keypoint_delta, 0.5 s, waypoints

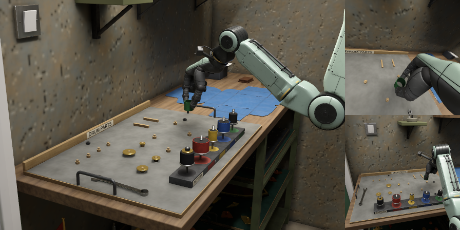R 63 393 1352, -23 97 -10, -42 -1 91, 15, tips 20 32 148, 20 79 150, 8 53 83, -13 49 74. Base. Camera 514, 0 31 95, 100 -1 0

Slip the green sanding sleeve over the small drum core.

R632479480521500496518500457t499504500i500496499m500500500r500500500 B500500500
